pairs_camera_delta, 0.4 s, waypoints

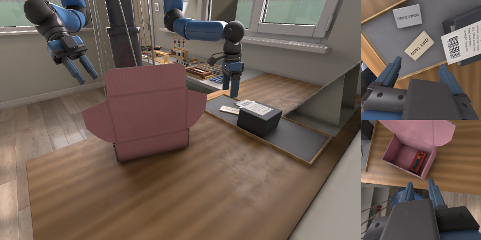R -295 -137 561, 54 82 16, -58 51 -63, 34. L 209 -125 753, 7 87 49, 11 48 -87, 86. Base. Camera 1158, 0 -85 -53

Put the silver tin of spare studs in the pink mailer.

R: position x=-1 y=+0 z=+0 | L: position x=+82 y=-25 z=+42 rotation rx=+1.9 ry=-17.0 rz=-6.2 grip=+8 | base forward=+0 left=+0 turn_left=+0.0
